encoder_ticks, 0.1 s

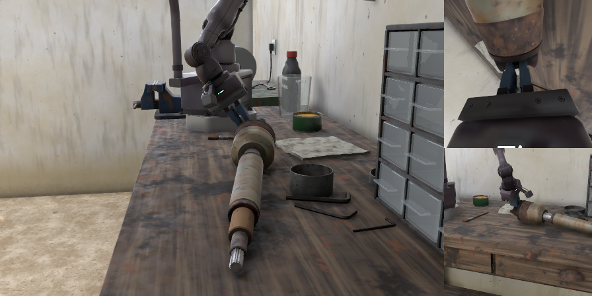R joints 41 59 -40 98 76 71 -51, 231 -357 977, 48 26 -84, -80 -26 -54, 10. Camera 626 -1290 1169, -42 87 -25, 90 43 -2
2517,2714,1595,3165,2913,2854,1471,10

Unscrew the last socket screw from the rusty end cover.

2369,2727,1491,3158,2808,2769,1617,0
